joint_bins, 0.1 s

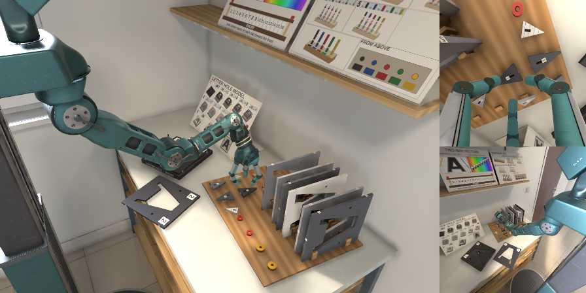R joints -6 41 64 -38 -90 -113, 618 -10 926, 0 0 -100, -41 91 0, 50, tips 0 -33 152, 29 17 153, -29 17 152. Torso joints 724. Base. Camera 51 -792 1713, 42 72 -55, 87 -50 1

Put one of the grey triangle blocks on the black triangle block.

128 128 120 128 134 133 87 128 128 128 128 128 128 128 128 128 128 128 128 128
